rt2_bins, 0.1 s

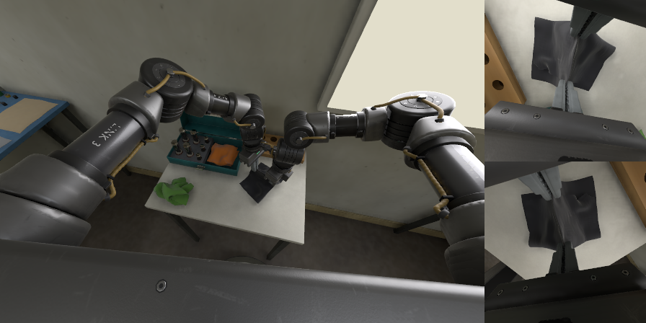R 474 -87 72, 7 9 -99, 81 -59 0, 3. L 530 -11 71, -9 -11 -99, -81 59 0, 3. Base. Head 5 55. Camera 122 6 692, 57 5 -82, 9 -100 0

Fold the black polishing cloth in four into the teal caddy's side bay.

0 129 129 134 129 127 129 255 128 129 134 129 127 129 255 128 128 128 128 128
